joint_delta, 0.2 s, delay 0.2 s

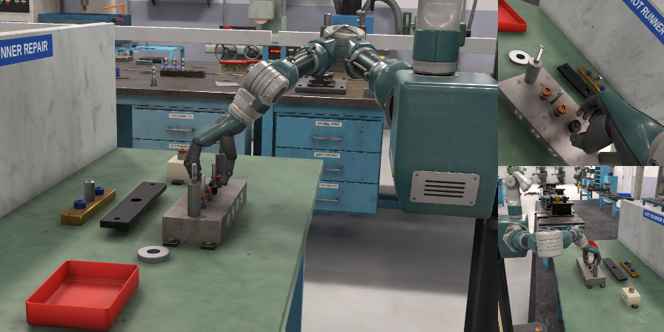R joints 119 62 -118 133 63 -60 65, 460 -140 81, 1 -1 -100, 97 25 1, 33, tips 15 23 124, 21 70 125, 4 72 125, -13 71 122, -28 73 109. Torso joints 575. Base. Camera 172 1201 450, 15 -96 -24, -99 -16 2

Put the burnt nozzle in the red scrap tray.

R476501493505464508516498t500500500i500500500m500498500r500499500l500499500
